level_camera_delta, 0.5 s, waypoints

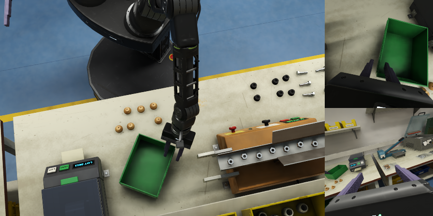R -613 1056 699, -2 28 -96, -100 -4 0, 110. L 51 1277 260, -15 91 -40, -94 0 35, 38. Camera 1337, 1 94 33, 100 -1 0

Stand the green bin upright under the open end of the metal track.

R500500500 L500500500500499500462
